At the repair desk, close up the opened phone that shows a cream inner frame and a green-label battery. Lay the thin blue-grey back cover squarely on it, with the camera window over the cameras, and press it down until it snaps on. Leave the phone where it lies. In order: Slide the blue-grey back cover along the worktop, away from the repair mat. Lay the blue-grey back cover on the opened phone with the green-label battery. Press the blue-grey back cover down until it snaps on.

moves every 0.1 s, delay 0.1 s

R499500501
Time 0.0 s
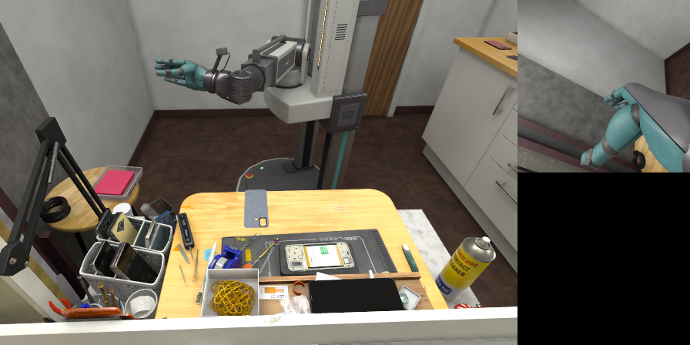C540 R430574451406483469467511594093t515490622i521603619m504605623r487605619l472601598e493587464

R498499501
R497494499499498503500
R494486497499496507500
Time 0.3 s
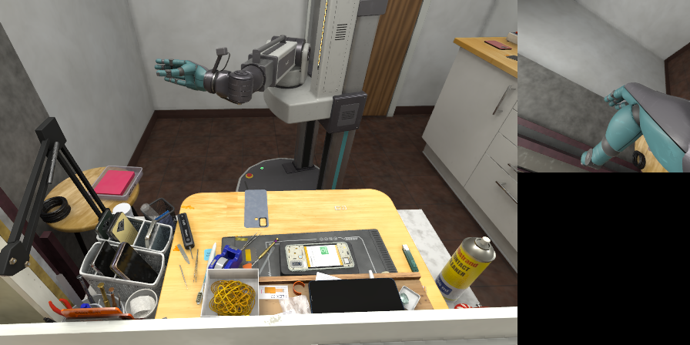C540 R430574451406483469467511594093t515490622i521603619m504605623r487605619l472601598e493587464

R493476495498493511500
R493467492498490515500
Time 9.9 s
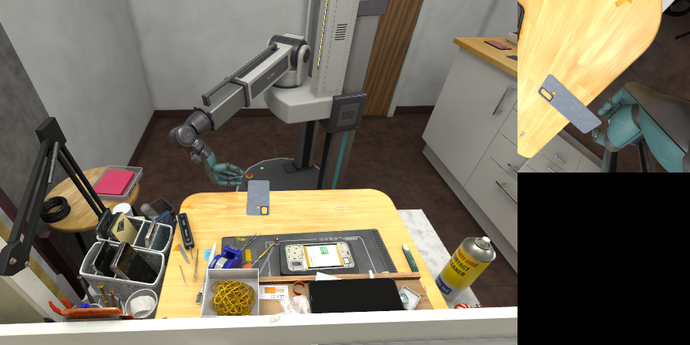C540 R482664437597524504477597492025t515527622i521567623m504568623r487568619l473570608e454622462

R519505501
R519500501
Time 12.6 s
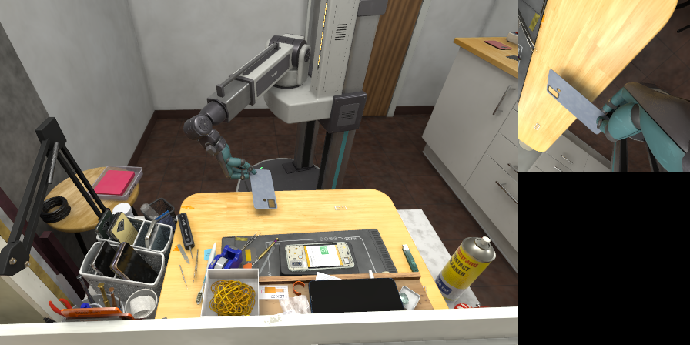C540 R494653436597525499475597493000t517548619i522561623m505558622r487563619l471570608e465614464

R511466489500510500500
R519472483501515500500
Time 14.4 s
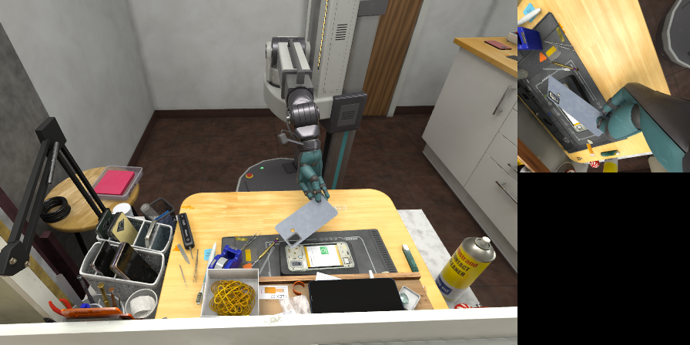C540 R539640390535531412482595526000t517548619i522561623m505558622r487563619l471570608e529599454

hold
R500500500
R502501496500502500500
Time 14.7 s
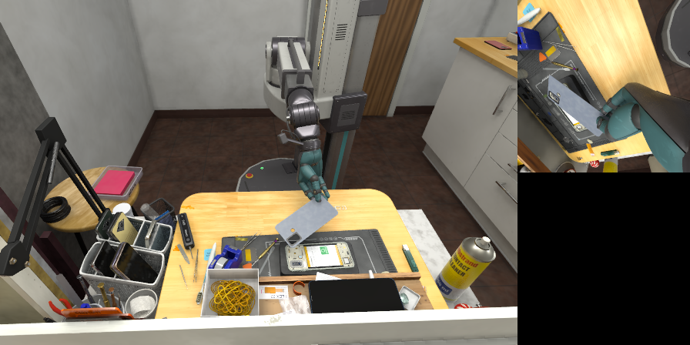C540 R539640390535531412482595526000t517548619i522561623m505558622r487563619l471570608e529599454

R506503490500504500500
R512506483500506500500
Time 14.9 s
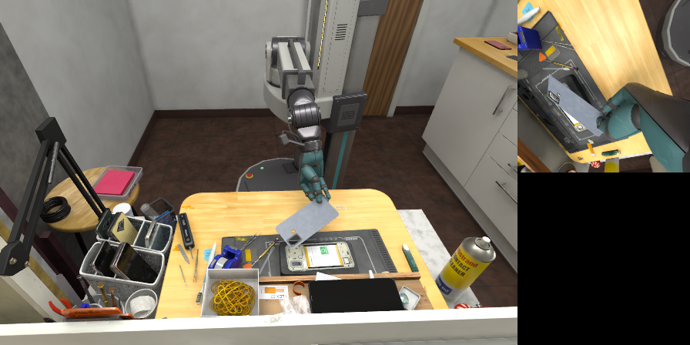C540 R539641389534531411482595526000t517548619i522561623m505558622r487563619l471570608e530600454

R515509479500508500500
R515512479500508500500
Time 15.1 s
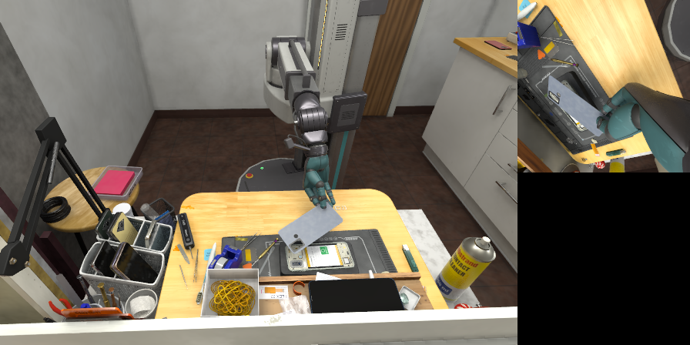C540 R542642384529531410483595527000t517548619i522561623m505558622r487563619l471570608e533601450

R512515483500507500500
R507516491
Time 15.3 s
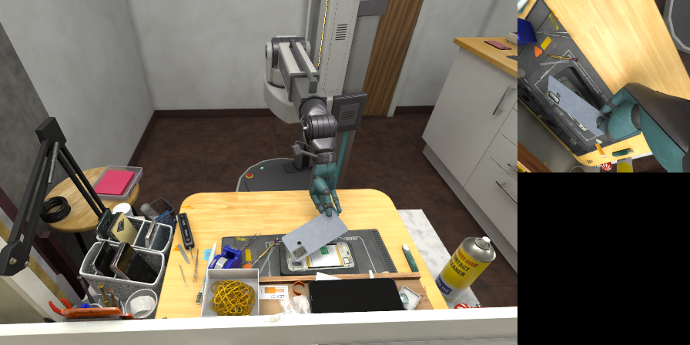C540 R545645380524531408485595528000t517548619i522561623m505558622r487563619l471570608e538603446

R501516498
R499516501
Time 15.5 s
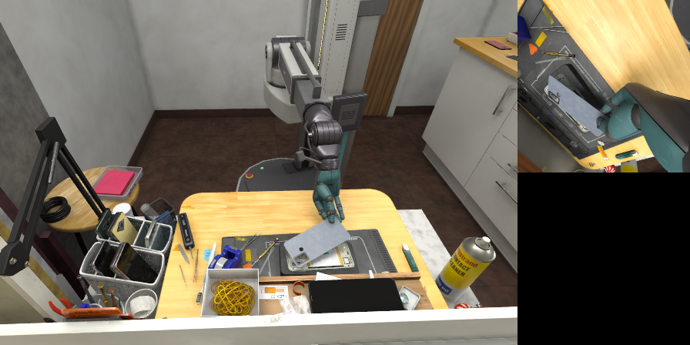C540 R547649378522531407485595528000t517548619i522561623m505558622r487563619l471570608e540606443

R499516501
R499515501
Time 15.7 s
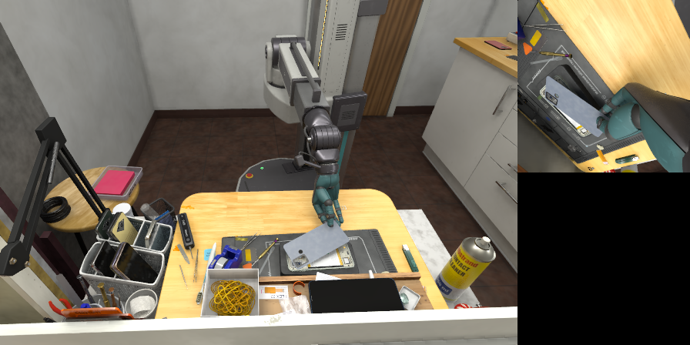C540 R547653378522531407485595528000t517548619i522561623m505558622r487563619l471570608e540609443

R498513501
R498511500
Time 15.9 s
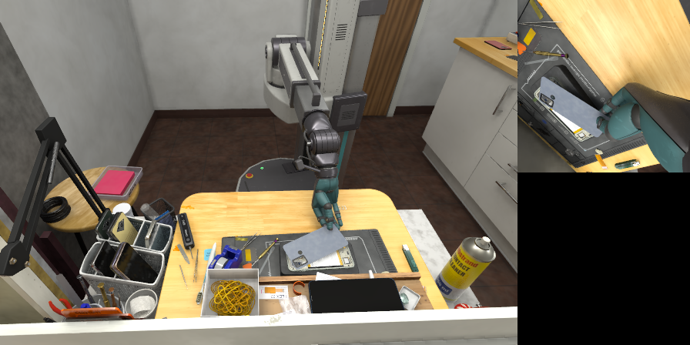C540 R547656378522531407485595528000t517548619i522561622m505559622r487563619l471570608e541612443

R499509500
R499505501
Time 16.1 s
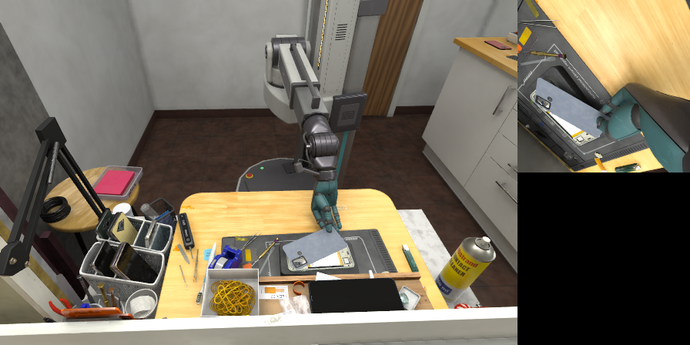C540 R547658378522531407485595528000t517548619i522561622m505559622r487563619l471570608e540614443

hold
hold
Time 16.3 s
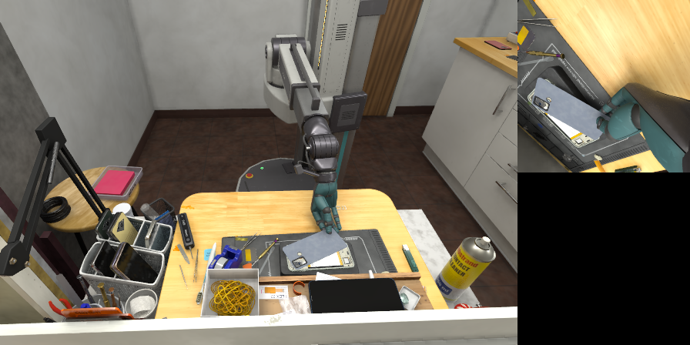C540 R547659378522531407485595528000t517547619i522561623m505559622r487563619l471570608e540615443

hold
Rt500501499i500499500m499500500
R499500500t500499500i500499500m500499500
Ri500501500m500501500r500501500l500501500
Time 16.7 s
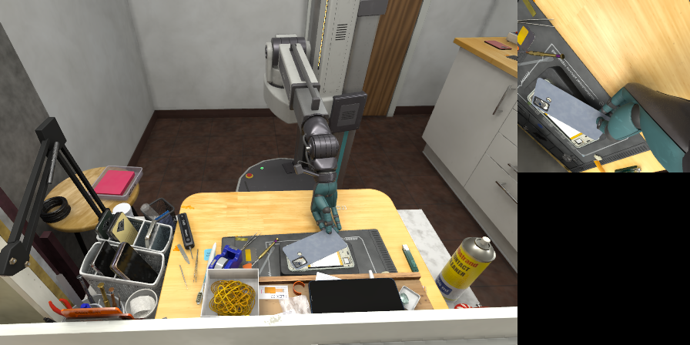C540 R547659378522531407485595528000t517547619i522561623m504559622r487563619l471570608e540615443

R499500500
R499500501t500499500i500502500m500502500r500502500l500502500
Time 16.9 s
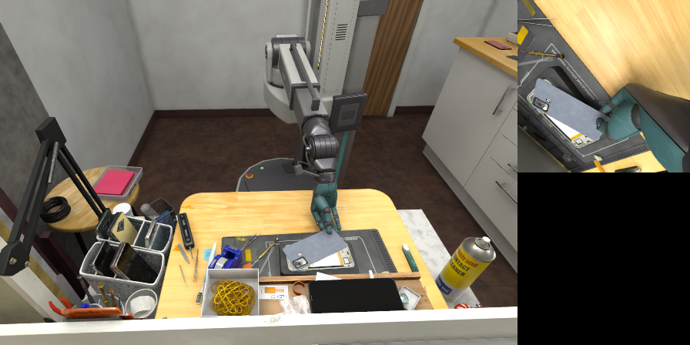C540 R547660378522531407485595528000t517546619i522562623m504559623r487563619l471570608e540615443

R499500501i500502500m500502500r500502500l500502500
R499500501t500494500i500505500m500505500r500505500l499505499
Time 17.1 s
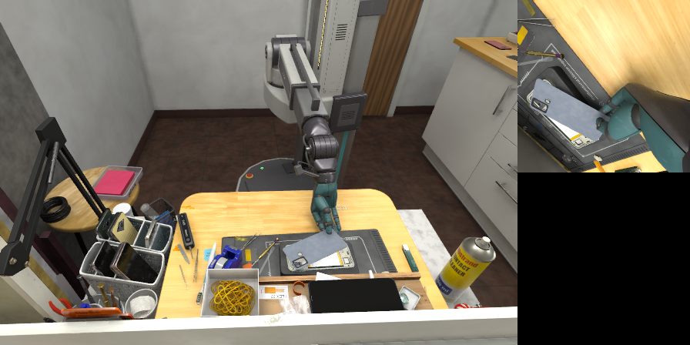C540 R547660378522531408485595528001t517546619i522563623m504560623r487564619l471571608e540615443

R499500501t499486501i500507500m500508500r500508500l500509499
R498500506t498485502i500505500l501509498
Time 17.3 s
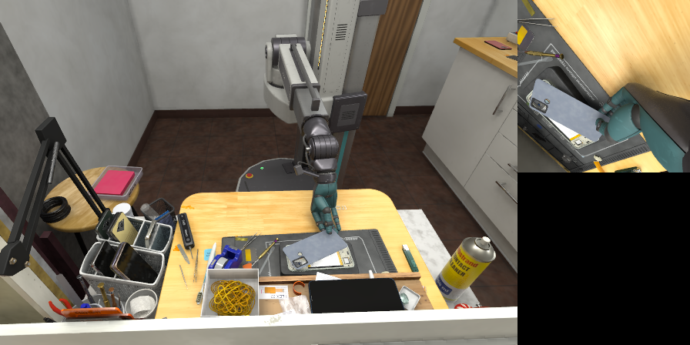C540 R547660378522531408485595528006t517543619i522565623m504563623r487567619l470574608e540616443

R496500512t498488502i499502500m500503500r500503500
R494500519i499499500
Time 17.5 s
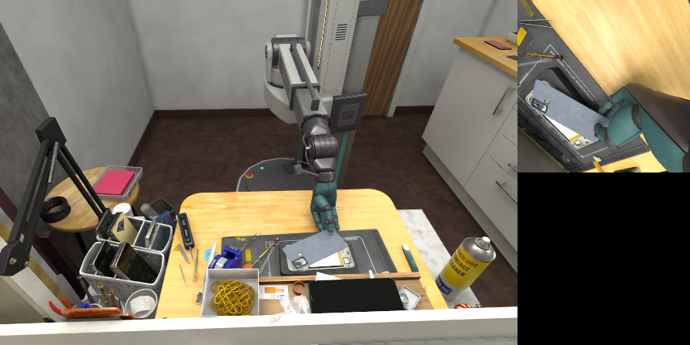C540 R546660380522531407485595528020t516533621i522569623m504566622r487572619l471580607e540616444

R494498524t499497501m499503501r500498500l501500500
R494488523r500497500l501499500
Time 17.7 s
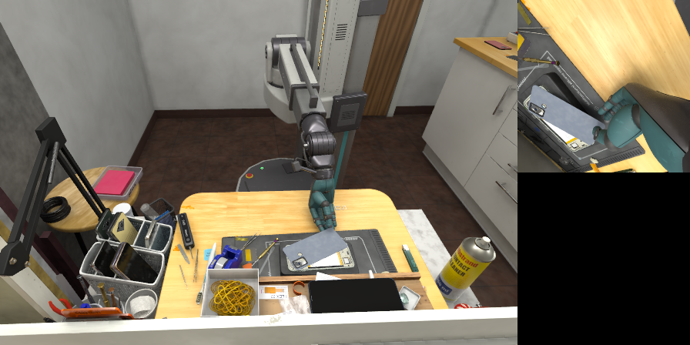C540 R545660384522531408485595528023t515529622i521568623m504566622r487572619l472581607e539616447

R495478518t500499500l500498500
R496476510r500498500l500498500
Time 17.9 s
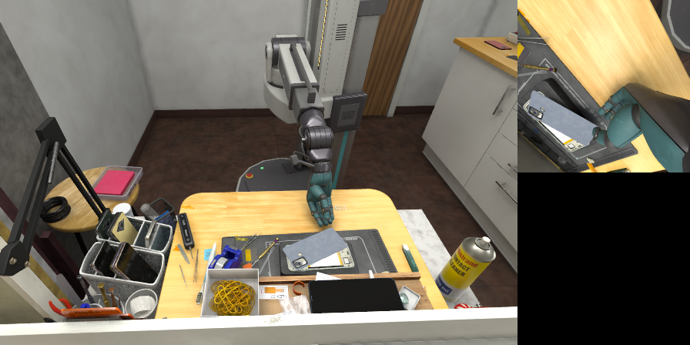C540 R544657389522531408485595528025t515528622i521568623m504568623r487570619l473581607e538614452

R498481505m500499500l500497501
R499489502l501496501
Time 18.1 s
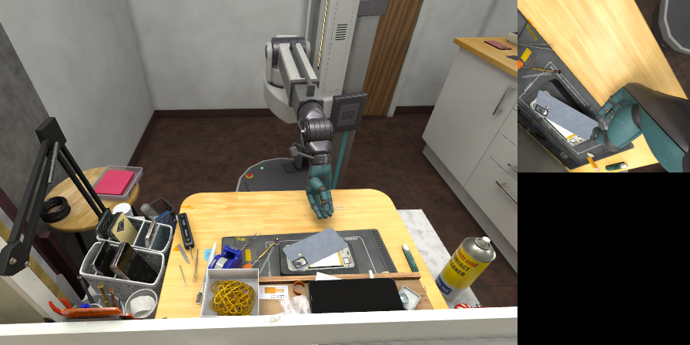C540 R544652390522531408485595528025t515528622i521568623m504568623r487569619l472579607e538610455

Rl500496501
hold
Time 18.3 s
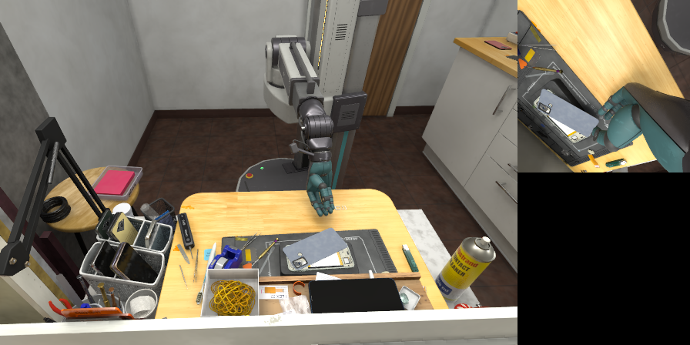C540 R544651391522531408485595528025t515528622i521568623m504568623r487569619l473577607e538608455

Rl500498500
hold
Rt500496501i500505500m500497498r500499500l500499500
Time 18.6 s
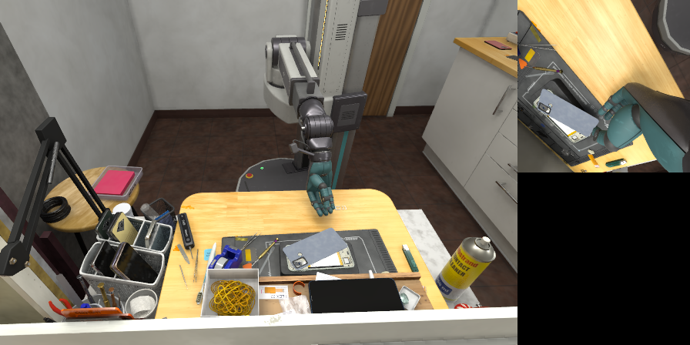C540 R544651391522531408485595528025t515528622i521568623m504567623r487569619l473575608e538608455

Rt499484503i498517500m501488493r501489496l501495500
Rt499472502i496528498m502476479r502474484l504480496
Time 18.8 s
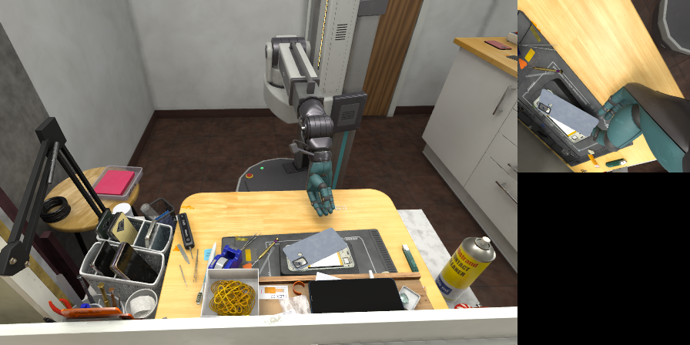C540 R544651391522531408485595528025t515528622i521569623m504567623r487568619l473574607e538608455

Rt500468500i495530496m502474471r503469471l507467483
Rt501475498m502482473r503474464l507466468
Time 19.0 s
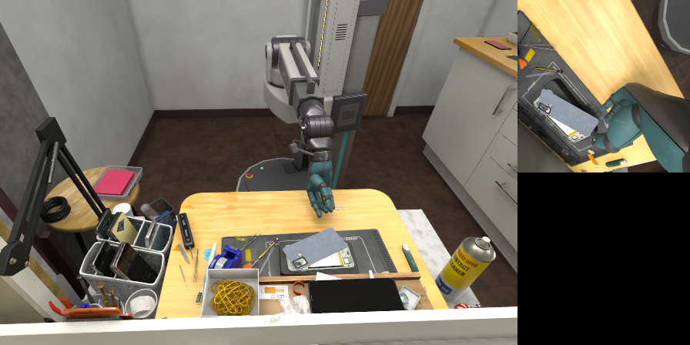C540 R544651391522531408485595528039t514515624i519583623m504555616r488557615l474568607e538608455

Rm501492483r502487474l506478469
Rm500497491r501495487l503492481
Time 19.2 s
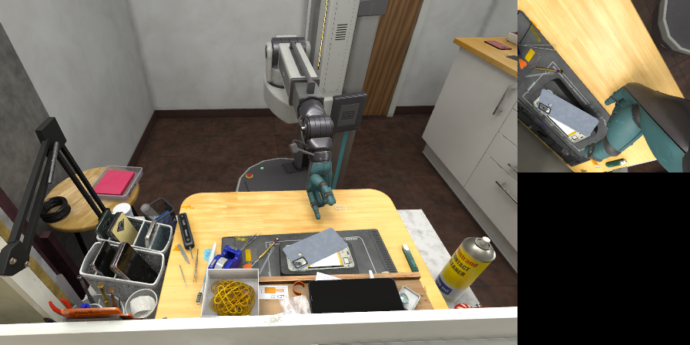C540 R544651391522531408485595528059t515496624i516600620m506539595r490536593l479542594e538608455

Rr500499495l502498494
Rl502499498
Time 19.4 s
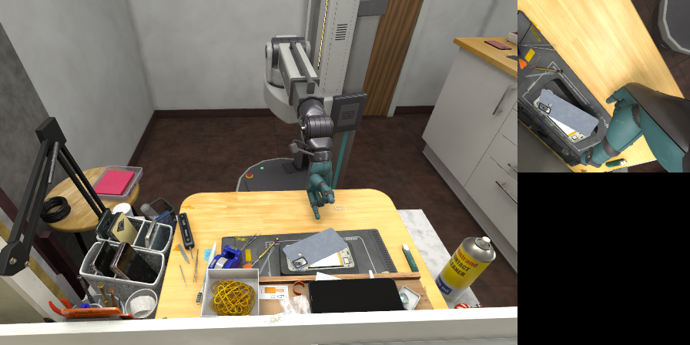C540 R544651391522531408485595528065t515490622i516603619m506537588r491532580l480534576e538608455

R497498499501495505500l502499498
R494496496501490511500l502499497
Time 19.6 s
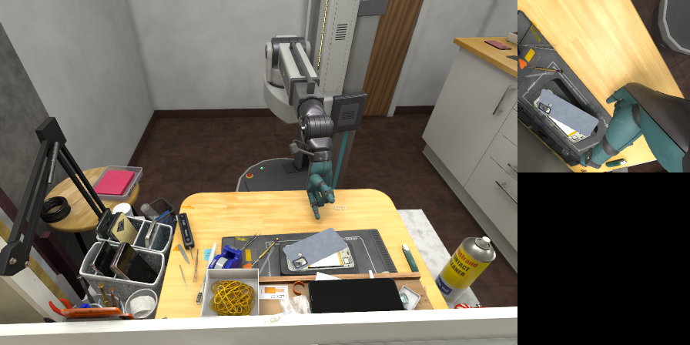C540 R544651391522531408485595528065t515490622i516603619m506537587r491532579l481533575e538608455

R491495494501484518500
R489494492502480523500
